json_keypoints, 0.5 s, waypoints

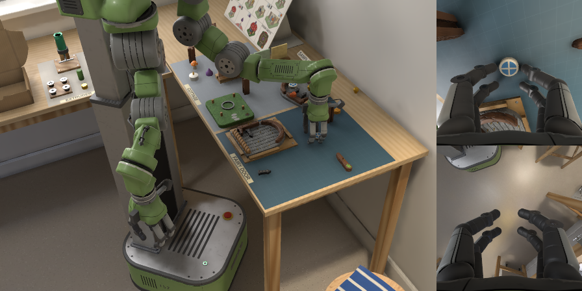R 208 -478 888, 0 0 -100, 97 -24 0, 29, tips 18 -22 146, 18 23 147, -18 23 146, -18 -23 146. L 479 153 775, -5 -2 -100, 45 -89 0, 40, tips 18 27 146, 18 -29 146, -18 -27 146, -18 27 147. Base. Camera 726 -1140 1915, -32 67 -67, 93 37 -7
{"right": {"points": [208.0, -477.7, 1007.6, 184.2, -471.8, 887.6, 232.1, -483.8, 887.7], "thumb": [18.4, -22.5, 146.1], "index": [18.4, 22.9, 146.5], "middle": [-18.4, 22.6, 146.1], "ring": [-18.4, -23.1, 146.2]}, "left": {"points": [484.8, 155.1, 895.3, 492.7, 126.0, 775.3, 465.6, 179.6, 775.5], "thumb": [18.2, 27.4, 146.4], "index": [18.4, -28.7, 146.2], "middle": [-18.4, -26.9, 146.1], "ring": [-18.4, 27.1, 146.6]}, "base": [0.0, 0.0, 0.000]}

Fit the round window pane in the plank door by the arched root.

{"right": {"points": [208.1, -477.6, 1007.7, 184.2, -471.7, 887.7, 232.2, -483.8, 887.8], "thumb": [18.4, -22.2, 146.1], "index": [18.4, 23.0, 146.5], "middle": [-18.4, 21.9, 146.1], "ring": [-18.4, -23.1, 146.1]}, "left": {"points": [484.5, 155.6, 892.8, 486.5, 136.3, 772.9, 469.9, 169.5, 773.0], "thumb": [18.2, 22.0, 146.4], "index": [18.4, -21.5, 146.2], "middle": [-18.4, -21.4, 146.1], "ring": [-18.4, 22.1, 146.6]}, "base": [0.1, 0.0, 0.000]}
